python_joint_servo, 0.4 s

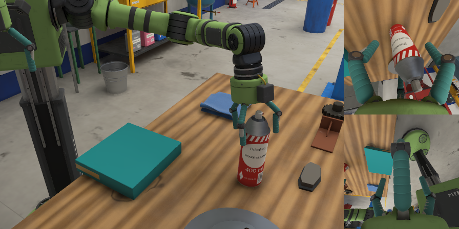R joints 112 3 -82 83 -69 101 -97, 408 68 321, 0 0 -100, 0 -100 0, 102. L joints 43 73 -29 70 72 -86 -24, 475 595 134, 23 7 -97, 21 97 12, 102. Torso joints 774. Camera 1039 291 566, -84 16 -52, 20 98 -2
right.servo_j([1.953, 0.048, -1.439, 1.443, -1.205, 1.757, -1.688])
right.gripper.move(0.102)
left.servo_j([0.755, 1.280, -0.509, 1.225, 1.255, -1.502, -0.419])
left.gripper.move(0.102)
torso.move(0.774)

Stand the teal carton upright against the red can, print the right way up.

right.servo_j([1.953, 0.050, -1.438, 1.445, -1.205, 1.757, -1.687])
left.servo_j([0.873, 1.322, -0.483, 1.343, 1.222, -1.655, -0.378])
